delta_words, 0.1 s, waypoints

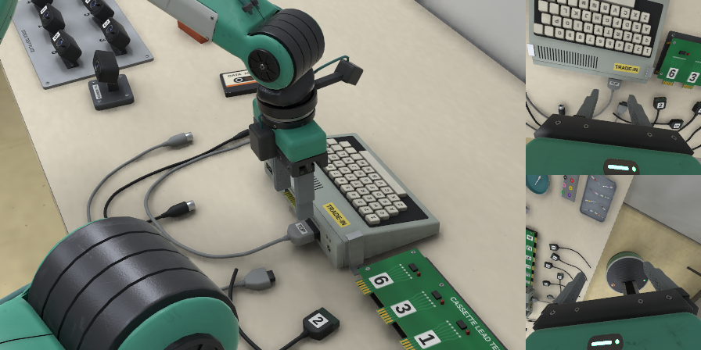R -75 485 259, 0 100 0, -54 0 -84, 110. L -9 692 847, 0 100 0, 40 0 -92, 55. Camera 781, -4 61 79, 100 7 0

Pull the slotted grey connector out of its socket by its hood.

R near 1 tipaway 0 L down 10
